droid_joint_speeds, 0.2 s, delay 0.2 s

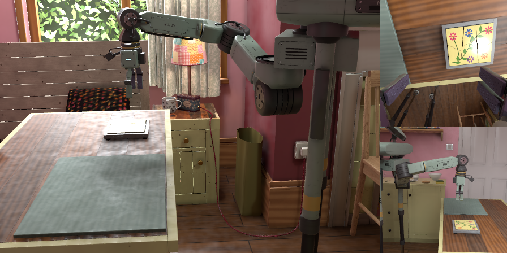R joints 59 109 -78 93 -70 100 21, 726 -84 932, 0 0 -100, 28 -96 0, 120. Torso joints 558. Base. Camera 37 1240 1279, 33 -90 -30, -94 -34 -1

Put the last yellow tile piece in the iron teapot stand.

done
